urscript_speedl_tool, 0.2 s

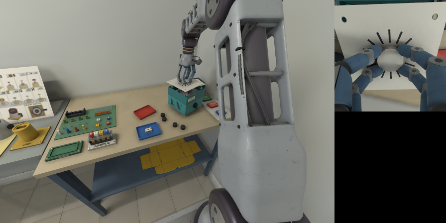R 107 308 680, 0 100 0, -76 0 -64, 23, tips 19 -19 146, 18 20 146, -18 20 146, -18 -20 146. Base. Head -19 39. Camera 503, 0 63 78, 100 0 0

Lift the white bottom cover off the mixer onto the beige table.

speedl(in_tool([-0.185, 0.080, 0.000, -0.01, 0.01, -0.30]), a=5)
rq_move(239)
set_thumb([0.000, 0.000, 0.000])
set_index([0.000, -0.005, -0.002])
set_middle([0.000, -0.005, -0.002])
set_ring([0.000, 0.000, 0.000])
set_base([0.000, 0.000, 0.00])
set_head([0.00, 0.00])
